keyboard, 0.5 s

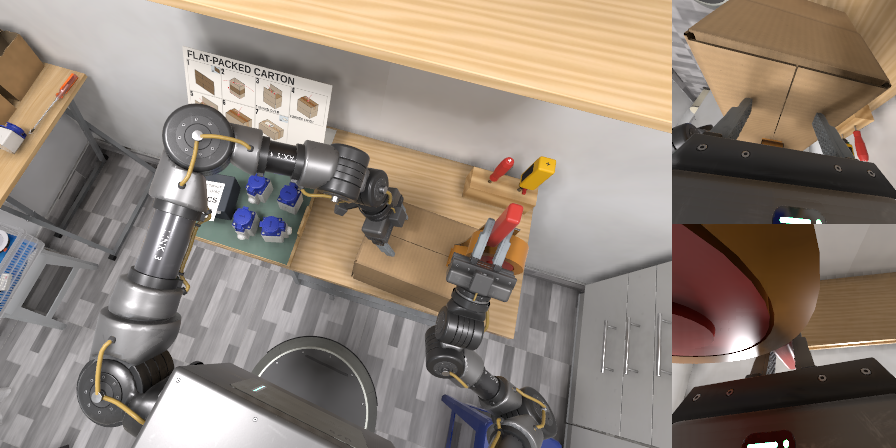R 292 622 212, 24 -59 77, -92 11 37, 22. L 145 828 268, 43 89 -17, 38 0 93, 85. Base. Camera 1046, 1 94 33, 100 -1 0

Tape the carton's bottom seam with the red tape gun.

R> a1 f1 x22 L> d1 r16 w13 k3 j1 x35
